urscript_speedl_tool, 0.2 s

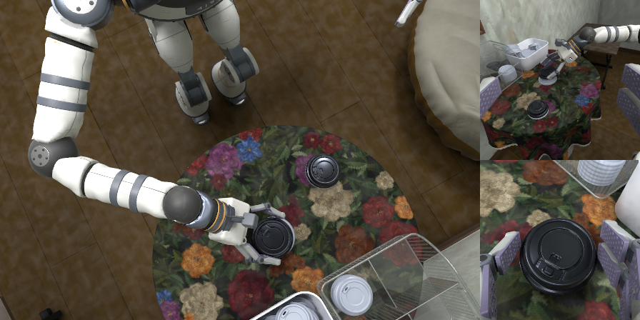R 62 909 13, 76 60 -24, -22 -12 -97, 85. L 199 650 389, -48 22 -85, -86 4 50, 120. Camera 1663, -1 98 19, 100 1 0

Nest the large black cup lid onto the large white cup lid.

speedl(in_tool([-0.020, -0.017, 0.042, 0.00, 0.00, 0.00]), a=5) # right
rq_move(75) # right
speedl(in_tool([0.000, 0.000, 0.000, 0.00, 0.00, 0.00]), a=5) # left
rq_move(0) # left
